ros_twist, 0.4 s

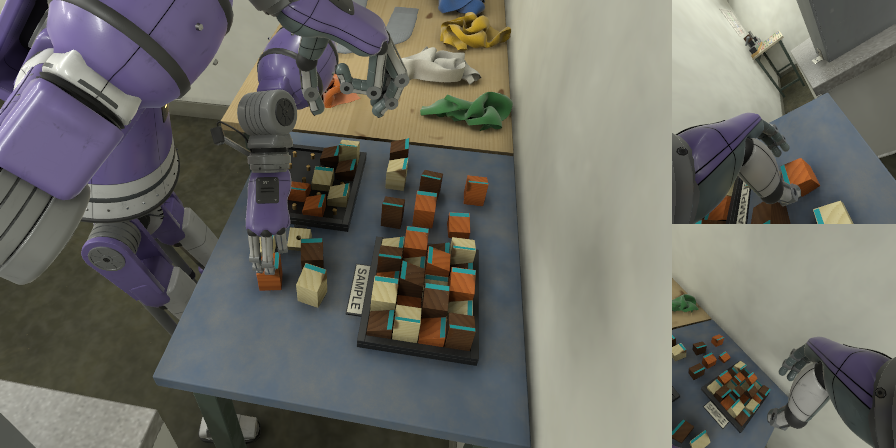R 335 -300 410, 1 0 -100, 100 0 1, 51, tips 15 14 124, 24 80 126, 6 80 125, -10 40 66. L 210 -217 81, 0 0 -100, 2 100 0, 50, tips 15 -14 124, 24 -80 125, 6 -80 125, -10 -40 66. Base. Camera 298 -804 730, 3 70 -71, 100 -5 -1

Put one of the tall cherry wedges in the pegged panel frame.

right_twist: {linear: {x: 0.000, y: 0.000, z: 0.000}, angular: {x: 0.00, y: 0.00, z: 0.00}}
right_gripper: {position: 0.051}
right_thumb: {thumb_x: 0.000, thumb_y: 0.000, thumb_z: 0.000}
right_index: {index_x: 0.000, index_y: 0.000, index_z: 0.000}
right_middle: {middle_x: 0.000, middle_y: 0.000, middle_z: 0.000}
right_ring: {ring_x: 0.000, ring_y: 0.000, ring_z: 0.000}
left_twist: {linear: {x: 0.000, y: 0.000, z: -0.064}, angular: {x: 0.00, y: 0.00, z: 0.00}}
left_gripper: {position: 0.045}
left_thumb: {thumb_x: 0.000, thumb_y: -0.007, thumb_z: 0.000}
left_index: {index_x: 0.000, index_y: 0.006, index_z: 0.000}
left_middle: {middle_x: 0.000, middle_y: 0.005, middle_z: 0.000}
left_ring: {ring_x: 0.000, ring_y: 0.000, ring_z: 0.000}
cmd_vel: {linear: {x: 0.000, y: 0.000}, angular: {z: 0.000}}
